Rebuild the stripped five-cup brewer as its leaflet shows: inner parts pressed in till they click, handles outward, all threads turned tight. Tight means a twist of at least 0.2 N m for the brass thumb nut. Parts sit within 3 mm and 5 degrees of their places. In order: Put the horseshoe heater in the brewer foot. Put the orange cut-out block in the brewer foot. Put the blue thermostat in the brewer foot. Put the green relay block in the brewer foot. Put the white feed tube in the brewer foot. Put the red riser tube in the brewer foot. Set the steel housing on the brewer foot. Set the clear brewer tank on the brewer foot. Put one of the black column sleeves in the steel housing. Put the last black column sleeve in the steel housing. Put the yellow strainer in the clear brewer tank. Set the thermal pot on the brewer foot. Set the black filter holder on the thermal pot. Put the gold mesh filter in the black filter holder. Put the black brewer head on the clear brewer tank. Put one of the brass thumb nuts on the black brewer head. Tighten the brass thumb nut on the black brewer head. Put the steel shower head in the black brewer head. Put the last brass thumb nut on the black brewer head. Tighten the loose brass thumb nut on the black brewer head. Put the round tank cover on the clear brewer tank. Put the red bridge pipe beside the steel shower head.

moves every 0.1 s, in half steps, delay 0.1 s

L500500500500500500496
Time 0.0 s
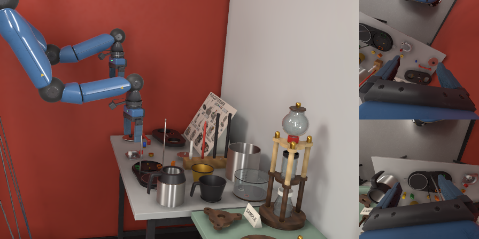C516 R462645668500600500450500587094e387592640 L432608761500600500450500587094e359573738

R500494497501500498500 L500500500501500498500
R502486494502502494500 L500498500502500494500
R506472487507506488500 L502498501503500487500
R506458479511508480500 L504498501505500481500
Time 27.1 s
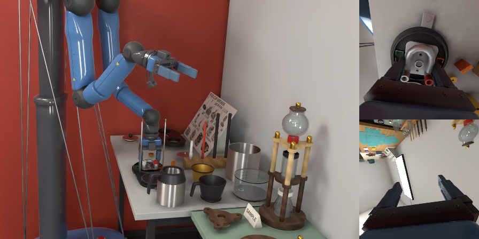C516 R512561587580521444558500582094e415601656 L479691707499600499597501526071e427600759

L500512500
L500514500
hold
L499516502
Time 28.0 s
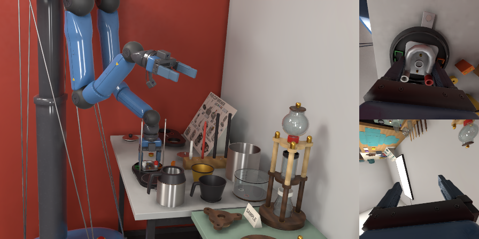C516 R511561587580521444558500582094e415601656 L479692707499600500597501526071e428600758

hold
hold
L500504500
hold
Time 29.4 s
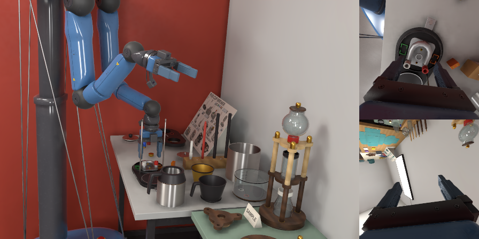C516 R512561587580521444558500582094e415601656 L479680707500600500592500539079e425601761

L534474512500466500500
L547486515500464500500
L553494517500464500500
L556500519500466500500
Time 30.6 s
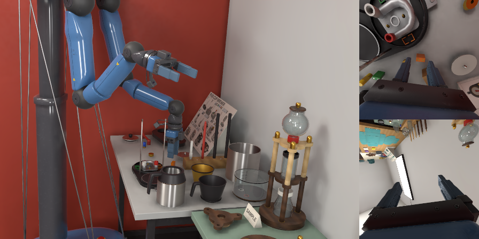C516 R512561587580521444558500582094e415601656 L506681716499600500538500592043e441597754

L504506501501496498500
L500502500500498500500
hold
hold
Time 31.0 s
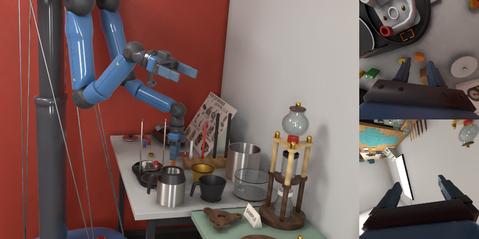C516 R512561587580521444558500582094e415601656 L508683717500600500532500595043e443596753

L500504500
L499512502
L499522502
L497530500
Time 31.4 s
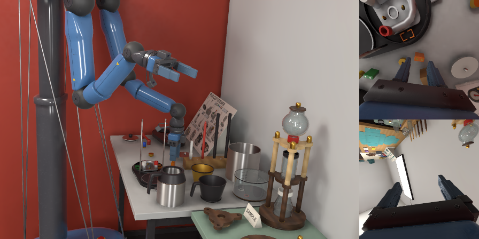C516 R512561587580521444558500582094e415601656 L508685717500600500531500595043e444596753

L498532499498500499500
L501530498
L500524500
L500514500
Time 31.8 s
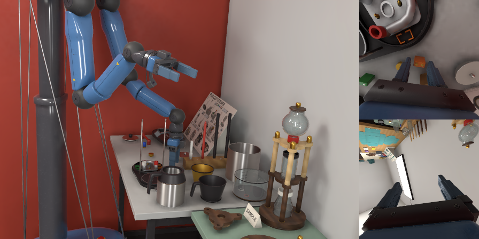C516 R512561587580521444558500582094e415601656 L508692717500600500531500595043e447595752

L500506500
hold
hold
L499500502500500500460
L499500502500500500460
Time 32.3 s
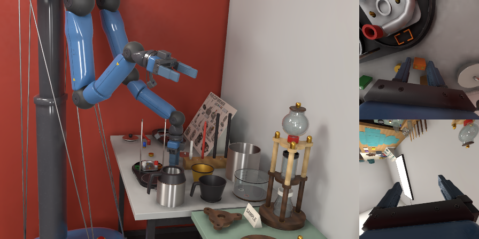C516 R512561587580521444558500582094e415601656 L508694717500600500531500595043e448594751

L500500500500500500460
L500498500500500500463
hold
L500500500
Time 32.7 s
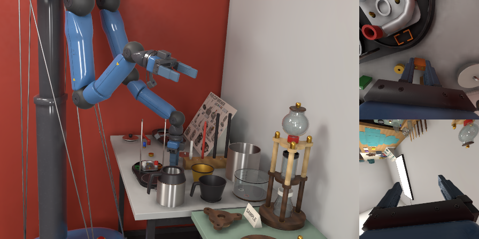C516 R512561587580521444558500582094e415601656 L508694717500600500531500595027e448595751

hold
hold
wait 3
L498492499500498500500
L496484499500496500500
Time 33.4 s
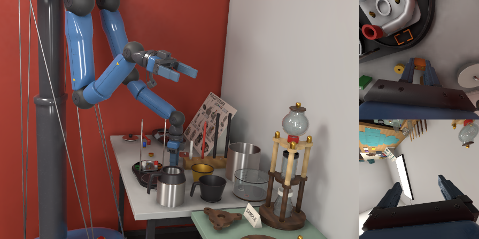C516 R512561587580521444558500582094e415601656 L508694717500600500531500595027e448594751

L491476498500490500500
L487470497500482500500
L481468495500476500500
L476470491500470500500
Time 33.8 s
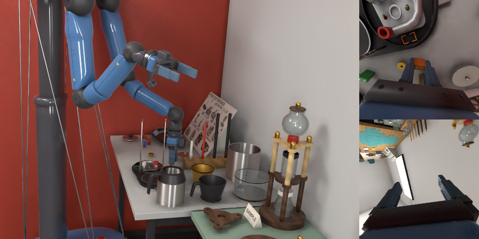C516 R512561587580521444558500582094e415601656 L506688716500600500521500598027e444596753

L470478489500466500500
L465488490502466501500
L463496488500466500500
L464500487500468500500
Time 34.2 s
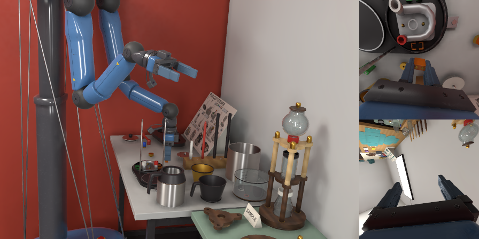C516 R512561587580521444558500582094e415601656 L500684714500600500499500600027e437598755

L468504489499472502500
L476506491499478502500
L485508496500488500500
L493508499500496500500
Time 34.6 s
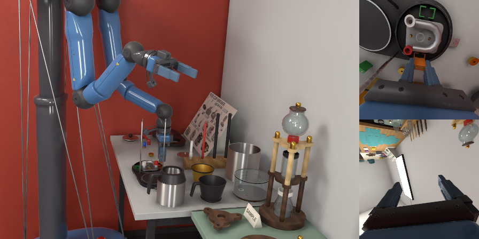C516 R512561587580521444558500582094e415601656 L493685712500600500477500597027e433599757

L497506500500498500500
hold
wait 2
L500502500
L498506499
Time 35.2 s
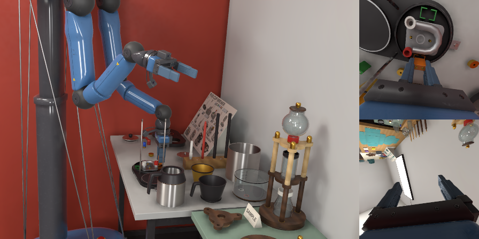C516 R512561587580521444558500582094e415601656 L492686712500600500475500597027e432599757

L498512499
L498516499
L500518500
L500516500
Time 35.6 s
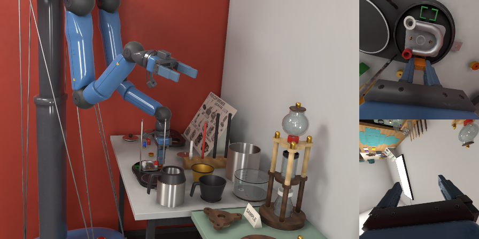C516 R512561587580521444558500582094e415601656 L492689712500600500476500597027e433599756

L500512500
L500508500
L500508500
hold
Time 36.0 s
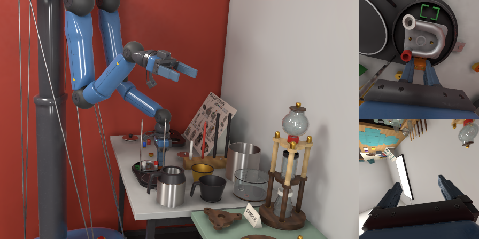C516 R512561587580521444558500582094e415601656 L492691711500600500476500597027e434599755

hold
L500512500
L500516500
L500522500
L499528502
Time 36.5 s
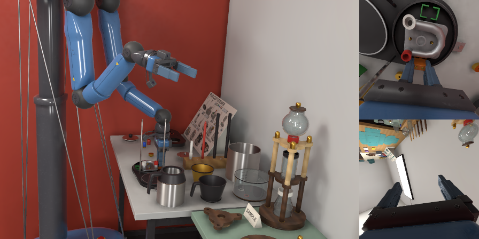C516 R511561587580521444558500582094e415601656 L492691711500600500476500597027e435599755

L500530500
L500534500
hold
hold
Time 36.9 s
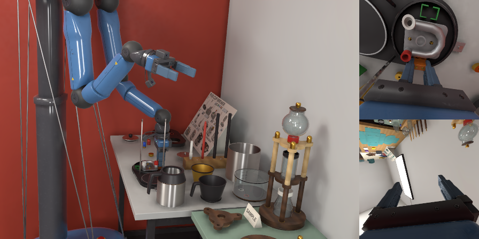C516 R511561587580520444558500582094e415601656 L492691712500600500476500597027e435598755

L500524500
L500516500
L500506500
L500498500
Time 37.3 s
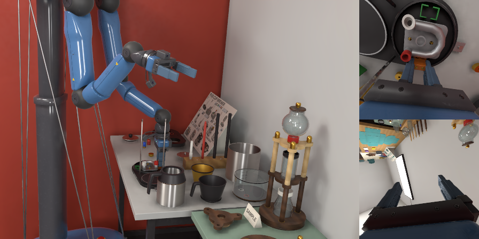C516 R511561587580521444558500582094e415601656 L492691712500600500476500597027e435599755

L500496500
hold
hold
hold
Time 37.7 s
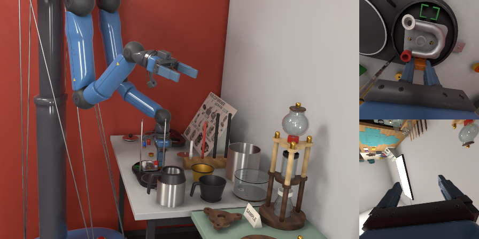C516 R512561587580521444558500582094e415601655 L492691712500600500476500597027e434599756

L501498498500500500510
L501500498500500500508
hold
hold
hold
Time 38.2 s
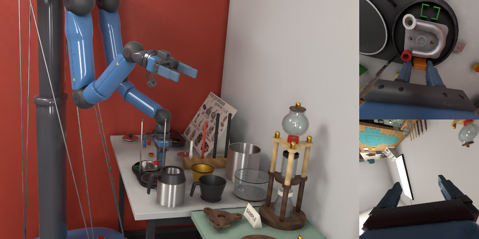C516 R512561587580521444558500582094e415601655 L492691711500600500476500597036e434599755

hold
hold
L497492500
L497480500
L497466503
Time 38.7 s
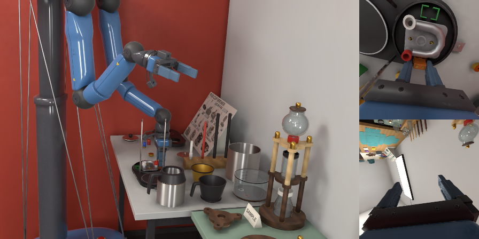C516 R512561587580521444558500582094e415601656 L492689711500600500476500597035e434599756

L498456509499500502500
L491456524498500506500
L485462542498500509495
L476476568497500513500
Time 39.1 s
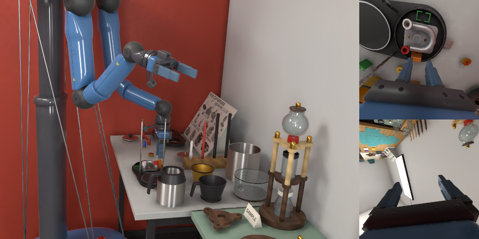C516 R512561587580521444558500582094e415601656 L491680715498600499475501597035e430600759

L470488586496500517500
L465496598497500520500
L463500601497500520500
L463502601495498522500
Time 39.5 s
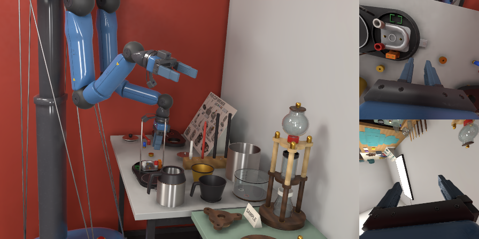C516 R512561587580521444558500582094e415601656 L485678731486599496476501597030e422601766

L464502602495498522500
L463504604497500520500
L463506601497500520500
L464510602498500522500
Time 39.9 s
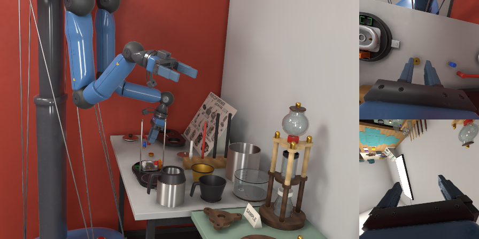C516 R512561587580521444558500582094e415601656 L476678757469595491474501597030e417601768

L466514601498500522500
L470516589498500519500
L474516577497500516500
L481512556498502512500
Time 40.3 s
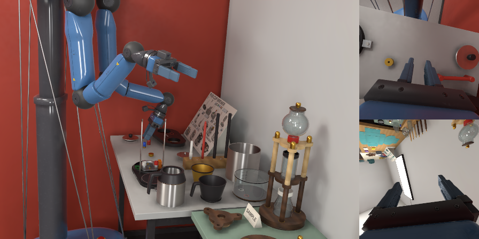C516 R512561587580521444558500582094e415601656 L469681777456589487474501596030e421601768

L488508534499502507500
L495504516502500504500
hold
L502500501
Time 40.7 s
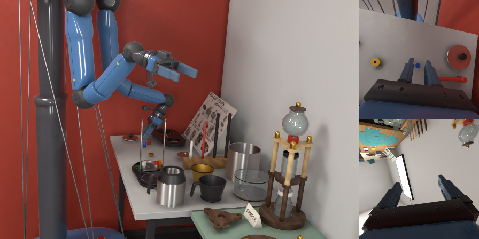C516 R512561587580521444558500582094e415601656 L467683783452586487474500597030e425601769

hold
hold
L500504500
L500510500
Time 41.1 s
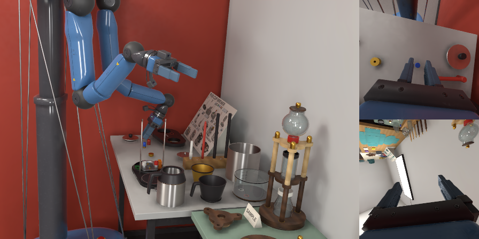C516 R512561587580521444558500582094e415601656 L467683783452587487474500597030e425601770

L500518500
L500524500
L502526501
L503524500501502498500
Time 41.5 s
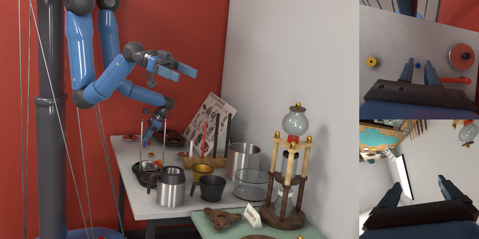C516 R512561587580521444558500582094e415601656 L467686783451586487474500597030e427601770

L500518500
L500512500
L500506500
hold
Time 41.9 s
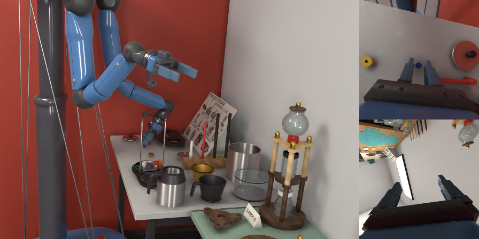C516 R512561587580521444558500582094e415601656 L467691783452587488475499597030e429600771

hold
L500500500500500500470
hold
hold
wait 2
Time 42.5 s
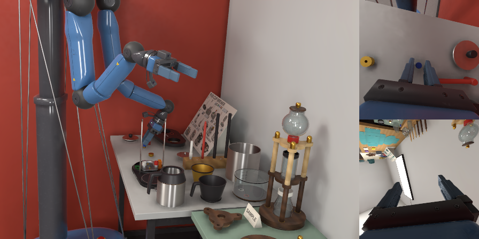C516 R512561587580521444558500582094e415601656 L467691783452587488475499597027e429600771

hold
hold
hold
L503492503
L507482503500498500500
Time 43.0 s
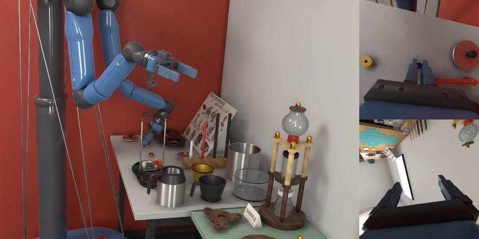C516 R512561587580521444558500582094e415601656 L467691783452587488475499597014e429600771

L520470511500494500500
L536458519500490500500
L554450528500488500500
L564448536499484502500
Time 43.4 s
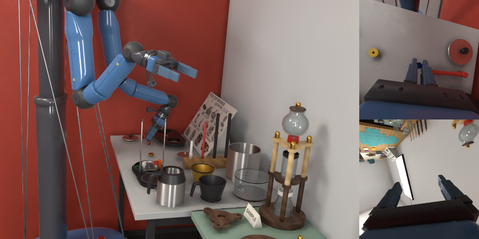C516 R512561587580521444558500582094e415601656 L473683786453587485470500595014e431600772

L571448539499482502500
L574448539500482500500
L574446539500482500500
L574446539500482500500
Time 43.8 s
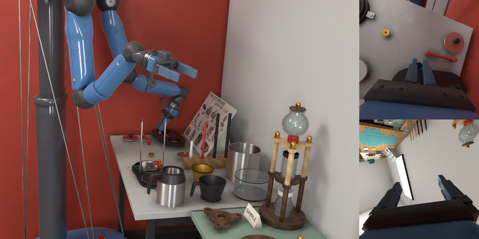C516 R512561587580521444558500582094e415601656 L489672795455587479457500590014e443597777

L574446539500482500500
L574448539500482500500
L566454535500484500500
L556460529501486498500
